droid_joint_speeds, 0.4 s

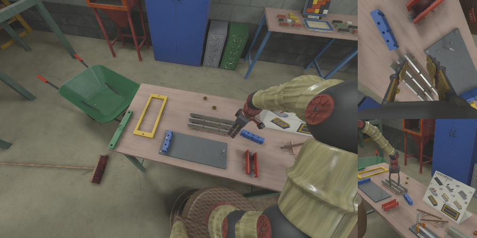R joints 0 5 30 106 1 39 -61, 509 8 132, 0 1 -100, -87 49 1, 56. Torso joints 255. Base. Camera 43 212 872, 51 16 -85, 30 -95 0

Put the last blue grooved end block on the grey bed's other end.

[0.43, 0.23, -0.06, -0.27, 0.02, 0.12, -1.01, 0.57, 0.000, 0.000, 0.000, 0.000]
